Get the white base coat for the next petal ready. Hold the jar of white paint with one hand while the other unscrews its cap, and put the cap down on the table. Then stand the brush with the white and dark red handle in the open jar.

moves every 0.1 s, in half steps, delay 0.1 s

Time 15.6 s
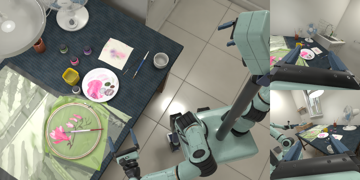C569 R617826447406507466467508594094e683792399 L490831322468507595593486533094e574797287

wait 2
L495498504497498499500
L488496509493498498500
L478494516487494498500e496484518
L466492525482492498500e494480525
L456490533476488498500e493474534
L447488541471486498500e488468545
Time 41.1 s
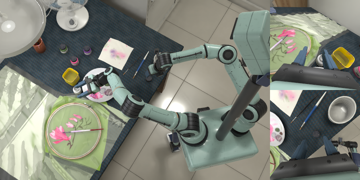C569 R531887421475596512590519538056e617823421 L426888388418551474471501596052e503820350

R554450472514498533500 L537488349508518457500e595384432
R542468476511498524500 L539500348510518456500
R526484484 L537510355510518458500e579426478
R512492493502500506500 L532516365510516462476e560450485
L526522382510516469500e535474479
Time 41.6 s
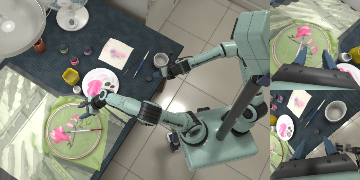C569 R540878416457588521585532541056e635809420 L433887358435574486483503599051e521797337

L521526399509514473500e514492463
L514526427508512480500e503502461
L507520455e497506469
L503512480502504493500e496506482
Le497502492
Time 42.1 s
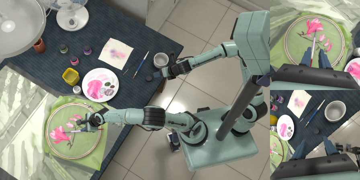C569 R540878416457588521585532541056e636808420 L437891341446584495491500600028e525794331

hold
L502502499
hold
hold
L496508499
L491518499500498500500
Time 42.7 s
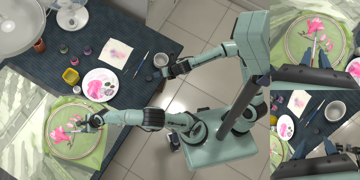C569 R540878416457588520585532541056e636808420 L437892340447585495492500600028e524794330

L482534498e474522505
L478546497500496500500e465530508
L478552499500496500500
L483554500
L487550498
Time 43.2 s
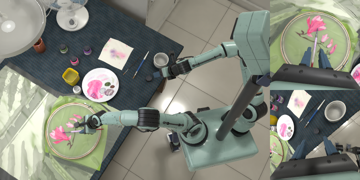C569 R540878416457588521585532541056e636808420 L433899340447585494490500599028e519799331

L491544499
L496534499
L498526501
L500516500
hold
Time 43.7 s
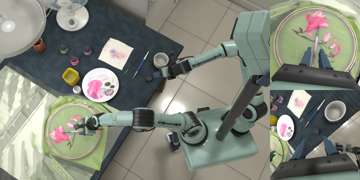C569 R540878416457588521585532541056e636808420 L432907340447585494489500599028e514804332

hold
hold
hold
L500500500500500500472
hold
hold
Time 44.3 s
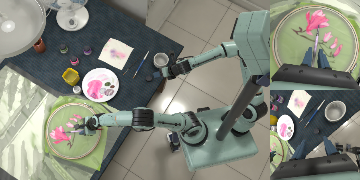C569 R540878416457588520585532541056e636808420 L432908340447585494489500599009e514804332

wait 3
L500490500
L500478500
L502450499494506500500
L506428500485516499500
L512410504467536497500
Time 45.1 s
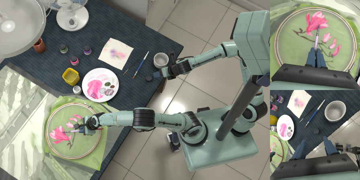C569 R540878416457588520585532541056e636808420 L432905340447585494490501599008e515803332

L519406510450556492500e552452526
L518408521434574488500e550456544
L516414533426584484500
L508420546421588482500
L502424559420588478500
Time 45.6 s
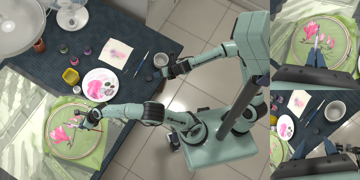C569 R540878416457588520585532541056e636808420 L435887343447584485527533590008e525794337

L492428573419588476500
L484432586420588473500
L477440602421586469500
L472450612422584466500
L466462623423580464500
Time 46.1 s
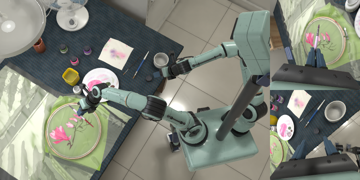C569 R540878416457588521585532541056e636808420 L434872357447580472575559529008e524794341

L464478624428576464500
L467498614438562469500
L473514595453548475500
L483520566469530484500
L491520539
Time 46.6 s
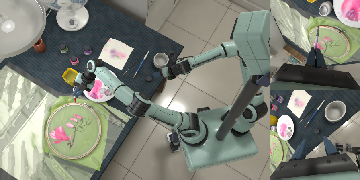C569 R540878416457588521585532541056e636808420 L427868381449576460585539464008e508811351

L497512520
hold
L499502503
hold
hold
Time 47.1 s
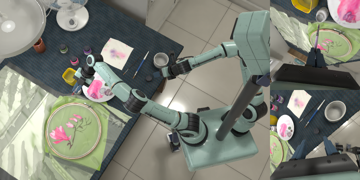C569 R540878416457588521585532541056e636808420 L426871386449575458584533456008e506817355

L499506503
L498512505
L496524512
L495534517
L495542521
L495546521
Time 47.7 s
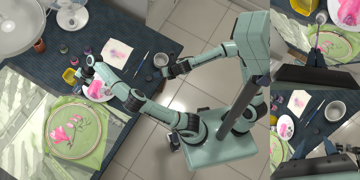C569 R540878416457588520585532541056e636808420 L425875388449575458584533456008e505819357

L495546523
L495546521
L496542518
L495538517
L496530512
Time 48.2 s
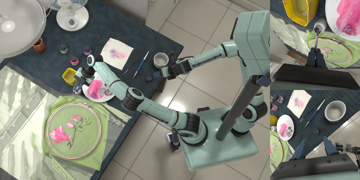C569 R540878416457588521585532541056e636808420 L424884392449575458584533456008e503825360

L497524510
L499516504
hold
L500504500
L500502500500500500524
